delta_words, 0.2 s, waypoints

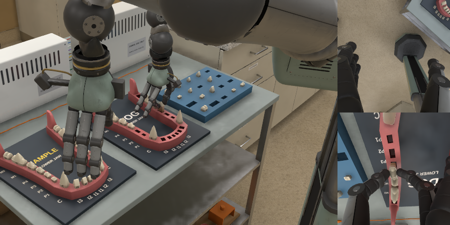R 14 803 1317, 4 100 4, -71 6 -70, 11, tips 0 -16 144, 23 93 137, 0 12 146, -23 92 138. L -107 479 641, 0 100 0, 18 0 98, 126, tips 0 76 145, 23 -74 147, 0 -74 147, -23 -74 147. Base. Camera 882, 3 54 84, 100 -5 0

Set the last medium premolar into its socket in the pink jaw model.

R down 5 close 11t500502499i500500500m500497498r500504496 L right 0 tipaway 0 B500500500
